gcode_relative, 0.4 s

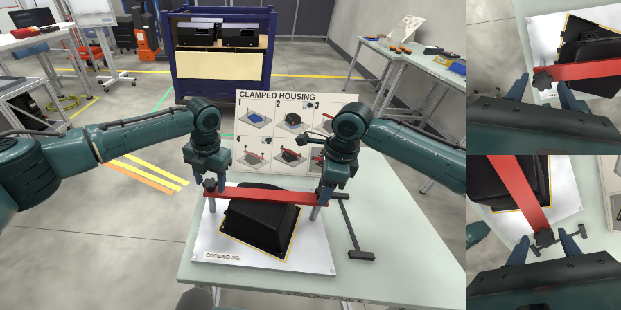R 437 -300 142, 0 0 -100, 88 -47 0, 58. L 509 -11 141, 0 0 -100, -57 -82 0, 58. Base. Head -9 40. Camera 114 -13 563, 76 -12 -64, -15 -99 0

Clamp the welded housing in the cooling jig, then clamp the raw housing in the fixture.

T1 G91 G1 X4.8 Y-6.7 Z52.0 A4.8 B-4.0 C7.3 S70.0
T2 G91 G1 X10.1 Y11.4 Z42.5 A-0.7 B-5.3 C8.0 S98.0
M100 (base) 0.3 -0.2 0.0
